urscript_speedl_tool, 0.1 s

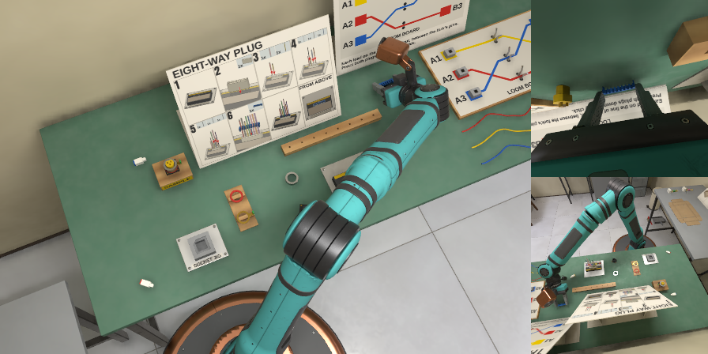R 342 1369 834, -31 66 68, -91 0 -41, 54. Camera 1392, 0 93 37, 100 0 0

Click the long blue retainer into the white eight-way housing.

speedl(in_tool([-0.090, -0.005, -0.082, 0.00, 0.00, 0.00]), a=5)
rq_move(149)
